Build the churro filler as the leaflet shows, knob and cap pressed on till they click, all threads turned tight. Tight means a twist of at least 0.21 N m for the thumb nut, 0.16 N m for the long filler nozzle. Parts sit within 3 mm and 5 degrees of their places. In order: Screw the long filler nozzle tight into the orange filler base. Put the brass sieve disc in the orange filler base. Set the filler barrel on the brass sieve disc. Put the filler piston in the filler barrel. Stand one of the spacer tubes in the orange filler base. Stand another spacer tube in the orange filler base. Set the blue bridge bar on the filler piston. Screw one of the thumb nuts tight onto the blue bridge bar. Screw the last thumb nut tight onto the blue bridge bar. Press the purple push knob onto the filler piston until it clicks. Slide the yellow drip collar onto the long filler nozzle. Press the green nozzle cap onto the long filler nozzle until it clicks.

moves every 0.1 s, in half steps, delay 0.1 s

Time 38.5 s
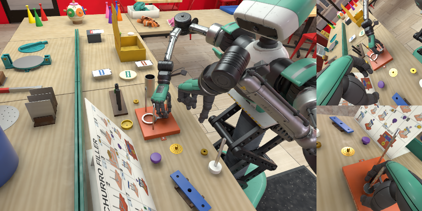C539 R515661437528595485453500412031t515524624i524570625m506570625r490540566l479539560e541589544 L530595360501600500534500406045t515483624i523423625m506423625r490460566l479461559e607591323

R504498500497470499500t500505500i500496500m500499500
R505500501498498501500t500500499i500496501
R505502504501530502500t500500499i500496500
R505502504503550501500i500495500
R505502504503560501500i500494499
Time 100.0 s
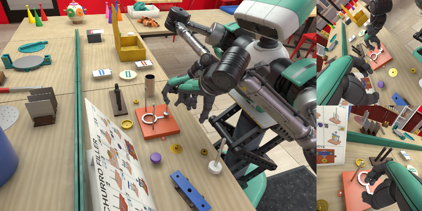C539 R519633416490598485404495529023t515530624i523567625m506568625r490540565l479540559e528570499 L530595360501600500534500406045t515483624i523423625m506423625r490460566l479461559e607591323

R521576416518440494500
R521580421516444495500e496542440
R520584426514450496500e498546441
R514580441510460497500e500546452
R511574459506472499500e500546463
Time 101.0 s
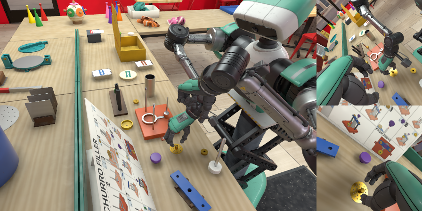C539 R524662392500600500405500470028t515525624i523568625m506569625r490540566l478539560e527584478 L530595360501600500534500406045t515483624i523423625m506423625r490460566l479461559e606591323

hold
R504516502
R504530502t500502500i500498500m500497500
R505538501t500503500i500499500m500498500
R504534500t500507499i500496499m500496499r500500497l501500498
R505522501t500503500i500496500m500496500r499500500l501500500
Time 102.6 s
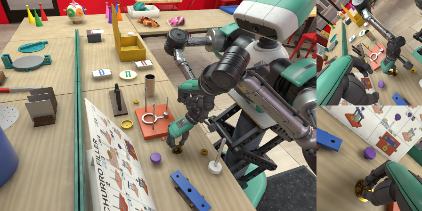C539 R525669392500600500405500470005t515535625i524555626m506556626r490540566l479539560e527588476 L530595360501600500534500406045t515483624i523423625m506423625r490460566l479461559e606591323

Rt501511496i498496497m499493497r500500497l500500497
R501502502t501512496m499493497r500500497
R501490502i499495498r500500497l501500497
R501474502r500500497
R504446502r500500497l501500498e500476512
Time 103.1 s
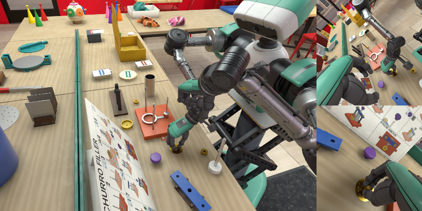C539 R524669392500600500405500470003t515536624i523555625m506554625r490540563l479539557e527588477 L530595360501600500534500406045t515483624i523423625m506423625r490460566l479461559e606591323

R505420504r500500497l500500498e501460518
R503400510e502452527
R504394519500498500500r500501497l500500498e500456537
R506394534500496500500e499460551
R504402551500492500500e499464567
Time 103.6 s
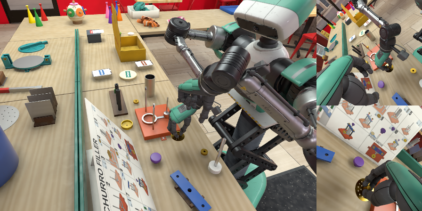C539 R525648394500600500405500470003t516536624i524555625m506554625r491540559l479540553e528576482 L530595360501600500534500406045t515483624i523423625m506423625r490460566l479461559e607591323

R502424575500490500500r499501499l500501499e500476592
R495450595502488499500e501492610
R471466598502486499500e505510617
R444472587502486499500r500501499l500501499e512516613
R419482572501488497500e513528594
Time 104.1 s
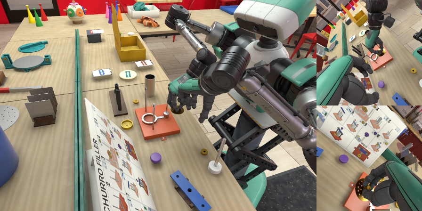C539 R522630413499600500408499461003t516536624i524555625m506554625r490541557l479541552e529569507 L530595360500600500534500406045t515483624i523423625m506423625r490460566l479461559e607591323

R408490557499488498500e513528571
R409516546500490500500e505536548
R420550537501492502500e497542523
R442582527501494502500
R463602519500496500500
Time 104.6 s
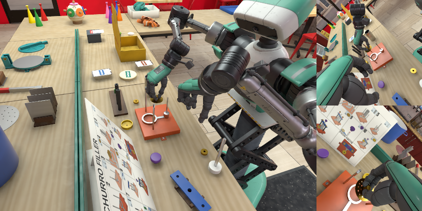C539 R500632428500600500412500452003t516536624i524555625m506554625r490542556l478541551e533576527 L530595360501600500534500406045t515483624i523423625m506423625r490460566l479461559e607591323

R483604510
R494594506e484542479
R503568501e485528474
R503542501
R504520500
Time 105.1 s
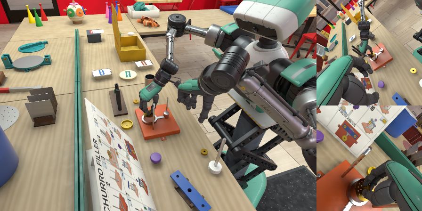C539 R494655431501600500413501450003t516536624i524555625m506554625r490542556l478541551e531586527 L530595360501600500534500406045t515483624i523423625m506423625r490460566l479461559e606591323

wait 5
R503500501
hold
hold
hold
R505506501
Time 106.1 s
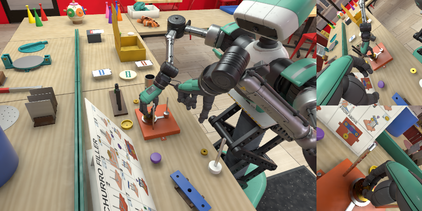C539 R494657430500600500413500450003t516536624i524555625m506554625r490542556l478541551e531587527 L530595360501600500534500406045t515483624i523423625m506423625r490460566l479461559e607591323

R505510501
R504514502503500501500
R504514502
R504514502
R505512501
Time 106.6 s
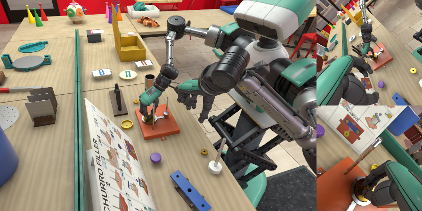C539 R494660430500600501413501450003t516536624i524555625m506554625r490542556l478541551e530588526 L530595360501600500534500406045t515483624i523423625m506423625r490460566l479461559e607591323

R503512501
R503514501
R504514502
R505514501
hold
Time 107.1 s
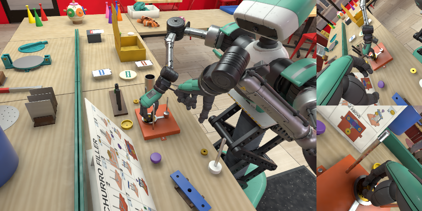C539 R494663431500600501413501450003t516536624i524555625m506554625r490542556l478541551e530589526 L530595360501600500534500406045t515483624i523423625m506423625r490460566l479461559e607591323

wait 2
Rt500505498i499497499m500498499
R503502501500498500500t500501500i500500501m500499500
Rt500499500i500501500m500501500
R503502501500500500500t500499500i500502500m500502500
Rt500498500i500503500m500503500
